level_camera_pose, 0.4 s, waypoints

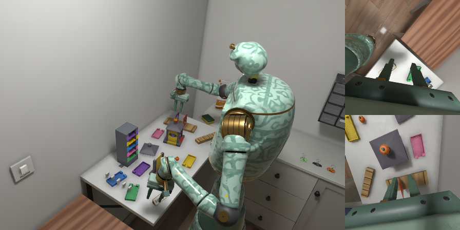R 96 897 1459, -6 99 -10, -90 -2 43, 26. L -17 961 791, -26 96 -1, -96 -26 7, 45. Base. Camera 1082, 4 54 84, 100 -7 0
R524724615494599490410498543026 L496740448474596499404474507045 B500500500

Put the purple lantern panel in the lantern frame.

R526741639499600500408499540026
